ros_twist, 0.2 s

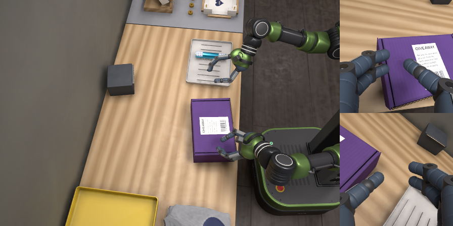R 553 -137 164, 83 19 -52, 45 -78 44, 34, tips 0 -26 146, 12 25 147, -12 25 147. L 549 165 158, 71 -33 -63, -29 -94 16, 19, tips 0 19 146, 12 -18 147, -12 -17 146. Base. Camera 717 606 1186, 1 -49 -87, -100 2 -3

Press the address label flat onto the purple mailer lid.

right_twist: {linear: {x: 0.013, y: -0.025, z: 0.006}, angular: {x: 0.13, y: 0.04, z: -0.10}}
right_gripper: {position: 0.035}
right_thumb: {thumb_x: 0.000, thumb_y: 0.000, thumb_z: 0.000}
right_index: {index_x: 0.000, index_y: 0.000, index_z: 0.000}
right_middle: {middle_x: 0.000, middle_y: 0.000, middle_z: 0.000}
left_twist: {linear: {x: 0.021, y: 0.143, z: 0.020}, angular: {x: 0.20, y: -0.27, z: 0.12}}
left_gripper: {position: 0.027}
left_thumb: {thumb_x: 0.000, thumb_y: 0.011, thumb_z: 0.000}
left_index: {index_x: 0.000, index_y: -0.017, index_z: 0.001}
left_middle: {middle_x: 0.000, middle_y: -0.015, middle_z: 0.000}
cmd_vel: {linear: {x: 0.000, y: 0.000}, angular: {z: 0.00}}
